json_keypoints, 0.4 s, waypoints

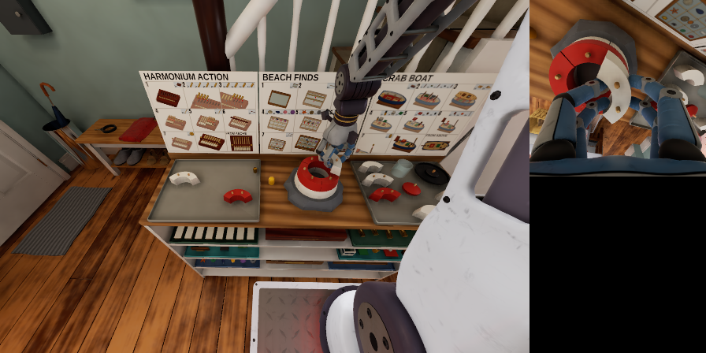R 737 -29 136, 4 -7 -100, 44 -90 8, 25, tips 17 -20 146, 18 22 146, -18 22 146, -18 -20 146. Base. Camera 292 191 552, 66 1 -76, 2 -100 0
{"arm": {"points": [731.5, -19.8, 255.3, 726.8, -8.3, 133.8, 746.6, -48.8, 137.6], "thumb": [17.1, -19.6, 145.6], "index": [18.4, 21.6, 146.0], "middle": [-18.4, 21.8, 145.5], "ring": [-18.4, -20.5, 145.6]}, "base": [0.0, 0.0, 0.000]}

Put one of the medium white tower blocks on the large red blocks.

{"arm": {"points": [731.4, -19.5, 249.0, 730.0, -14.7, 128.1, 743.2, -41.7, 130.7], "thumb": [18.9, 8.5, 131.5], "index": [16.4, -20.3, 122.0], "middle": [-20.4, -19.2, 122.5], "ring": [-21.4, 19.5, 123.6]}, "base": [0.0, -0.1, 0.000]}
